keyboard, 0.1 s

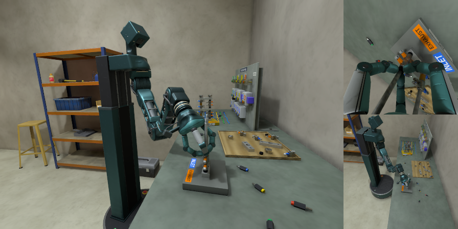R 105 240 491, 43 87 -25, 6 25 97, 12, tips 0 -14 136, 13 7 136, -12 7 136. Base. Camera 342, -1 20 98, 100 3 0

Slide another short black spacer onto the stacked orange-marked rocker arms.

> f1 x4
